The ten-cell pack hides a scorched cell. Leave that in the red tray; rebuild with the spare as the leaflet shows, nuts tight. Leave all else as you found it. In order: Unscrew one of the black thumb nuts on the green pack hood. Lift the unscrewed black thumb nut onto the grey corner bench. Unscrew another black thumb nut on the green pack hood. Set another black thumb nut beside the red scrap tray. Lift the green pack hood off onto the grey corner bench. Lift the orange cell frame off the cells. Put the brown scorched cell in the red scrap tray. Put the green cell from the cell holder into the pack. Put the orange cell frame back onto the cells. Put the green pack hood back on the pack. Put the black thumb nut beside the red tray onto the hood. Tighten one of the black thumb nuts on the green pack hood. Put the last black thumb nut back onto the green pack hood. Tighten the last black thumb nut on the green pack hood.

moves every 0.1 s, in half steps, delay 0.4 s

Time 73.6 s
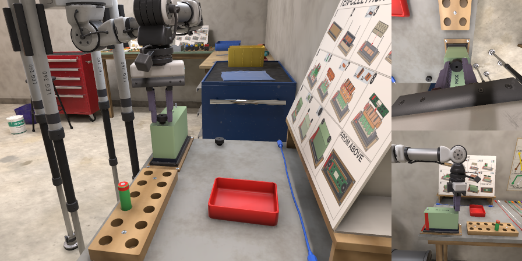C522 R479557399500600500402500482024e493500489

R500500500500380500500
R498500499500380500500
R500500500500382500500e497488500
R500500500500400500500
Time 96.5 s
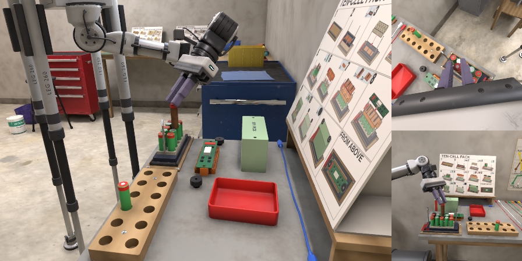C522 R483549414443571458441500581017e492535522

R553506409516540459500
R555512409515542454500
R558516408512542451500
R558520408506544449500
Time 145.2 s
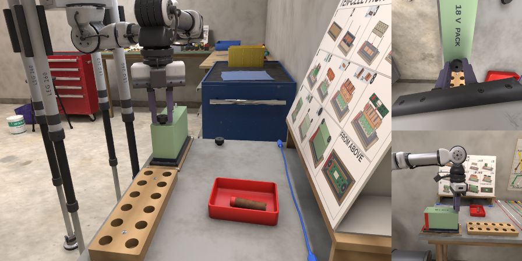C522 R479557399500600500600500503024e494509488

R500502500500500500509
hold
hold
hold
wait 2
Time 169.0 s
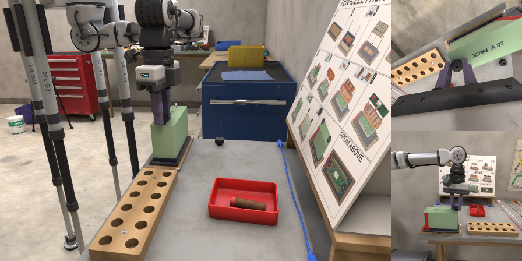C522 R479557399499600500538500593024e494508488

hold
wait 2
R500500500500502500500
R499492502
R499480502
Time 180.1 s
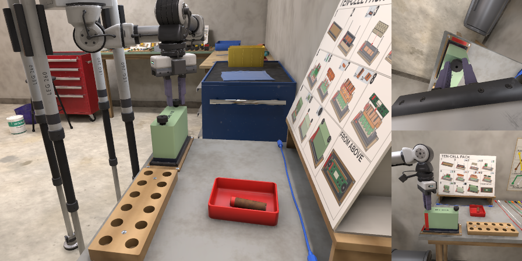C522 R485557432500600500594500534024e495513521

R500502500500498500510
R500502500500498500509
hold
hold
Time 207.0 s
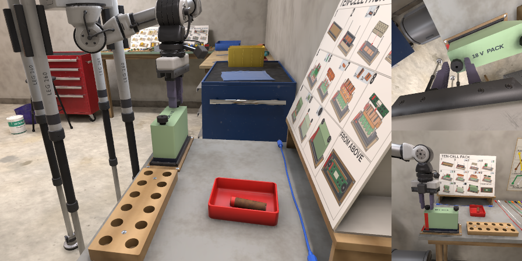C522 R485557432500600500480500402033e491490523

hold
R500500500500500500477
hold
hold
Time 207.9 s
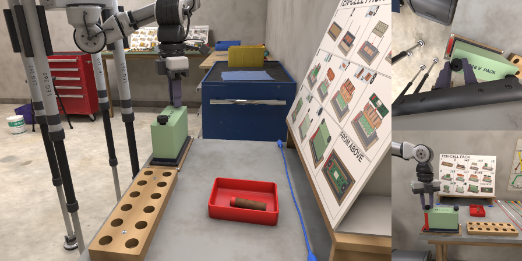C522 R484557432500600500538500407024e490486522

R502500501500574500500
R501500498500600500500
R501500498500608500500
R501500498500610500500
R501500498500610500500
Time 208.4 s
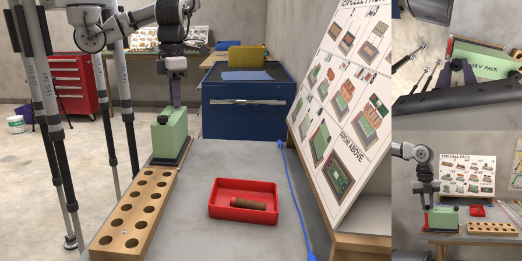C522 R484557432500600500522500402024e490486522

R501500498501610498500
R501500498501610498500
R501500498500610500500
R501500498500610500500
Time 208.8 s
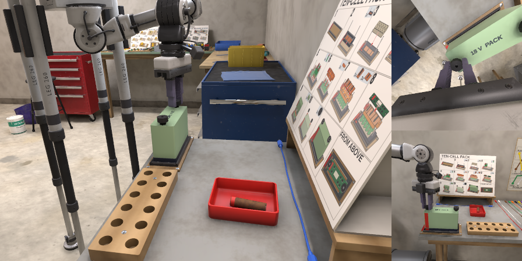C522 R484557433499600500444500417024e492492523

R501500498501610498500e506526499
R500500497500612497500
R500500497500612500500
R498500499500610500500
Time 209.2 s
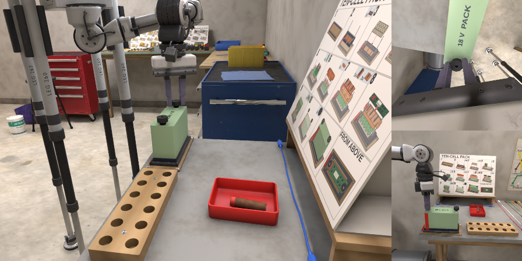C522 R485557433499600500401499485024e493497523

R500500500498594499500
R500500500500572500500
R500500500500558500500
R498500499498554499500
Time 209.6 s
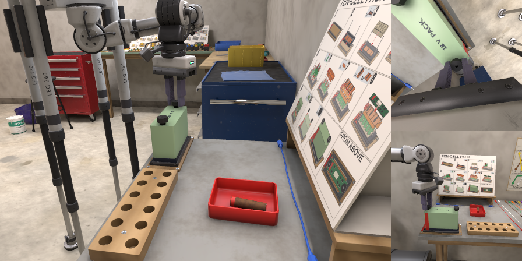C522 R485557432499600500422499563024e494502523

R497500500498554499500
R499500502500554500500
R500500500500554500500
R500500500500554500500
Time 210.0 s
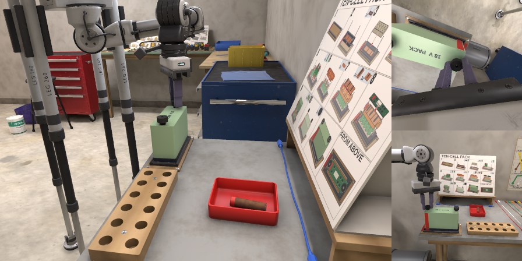C522 R485557432500600500465500594024e494504522

R499500502500544500500
R499500502500530500500
R500500500500496500500
hold
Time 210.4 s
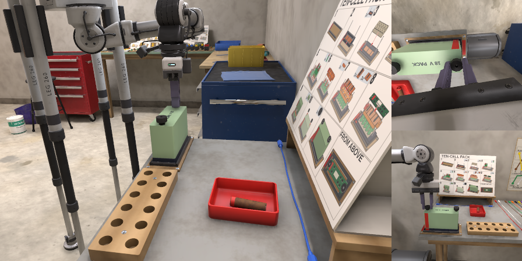C522 R485557432500600500504500600024e494505522

hold
hold
hold
R500500500500524500500
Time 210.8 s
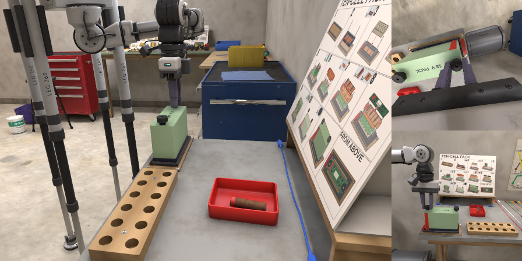C522 R485557432500600500516500599024e494506522

R500500500500546500500
R500500500500538500500
hold
hold
hold
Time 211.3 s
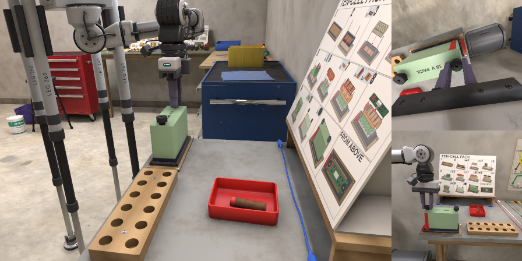C522 R485557432500600500526500597024e494506522

R499500502500504500536
hold
R499500502500502500500
hold
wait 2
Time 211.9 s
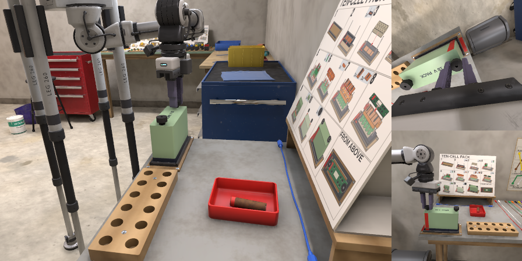C522 R485557432500600500536500593024e494507522

hold
hold
R500490500
R500476500
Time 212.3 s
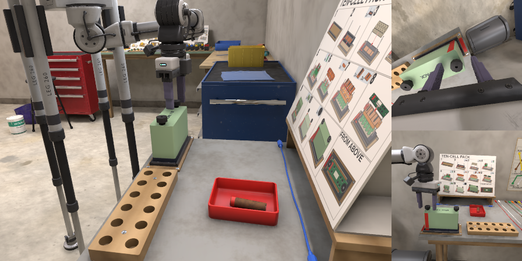C522 R485557432500600500537500593060e494507522

R500452500
R497426500
R492408507e489436504
R483400515e480418513
R469410527e478432521
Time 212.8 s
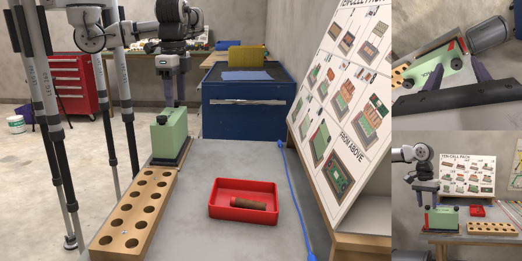C522 R485555432500600500537500593060e494505522

R454432540
R454458543
R463482535
R474498523
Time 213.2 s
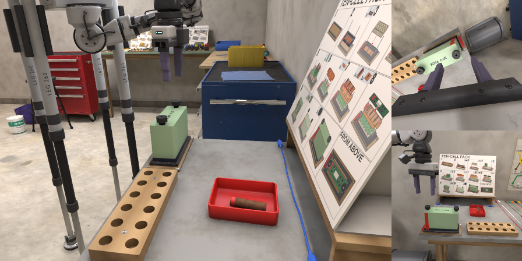C522 R483536434500600500537500593060e492492523

R485502513
R492500507
hold
hold
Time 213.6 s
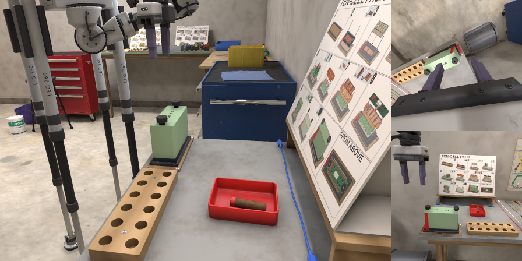C522 R474526442500600500537500593060e489486530

hold
hold
hold
hold
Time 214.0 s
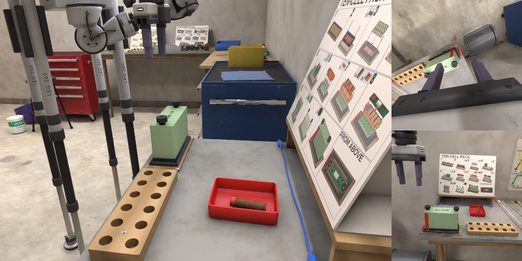C522 R472526444500600500537500593060e488487531

hold
hold
hold
hold
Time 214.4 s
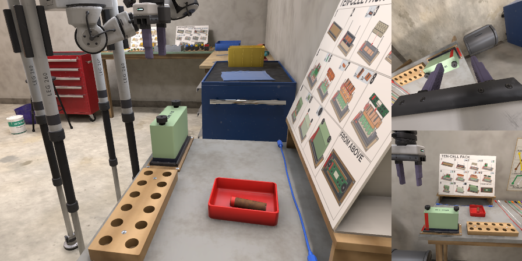C522 R472526444500600500537500593060e488487531

hold
hold
hold
hold
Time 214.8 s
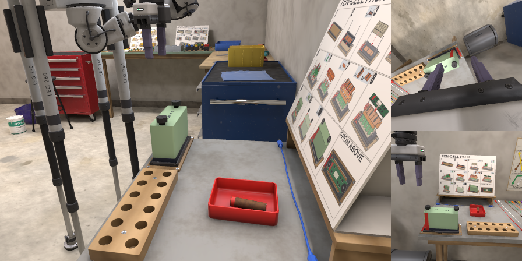C522 R472526444500600500537500593060e488487531

done
